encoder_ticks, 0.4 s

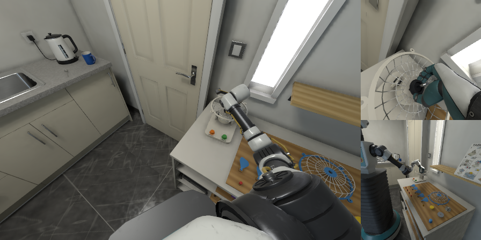R joints 16 45 85 18 -75 46, 474 -582 142, 0 0 -100, 66 -75 0, 34, tips 15 22 125, 23 71 125, 6 70 125, -10 43 56, -22 42 51. Torso joints 384. Base. Head -26 47. Camera 70 -42 705, 60 -30 -74, -44 -90 0
2225,2557,3014,2248,1199,2571,34,15,22,125,23,71,125,6,70,125,-10,43,56,-22,42,51,384,0,0,2048,1751,2584

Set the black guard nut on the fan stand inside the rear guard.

2467,2376,2737,1884,942,3005,19,16,38,121,23,62,123,6,60,122,-10,43,56,-22,42,51,385,0,0,2048,1752,2584
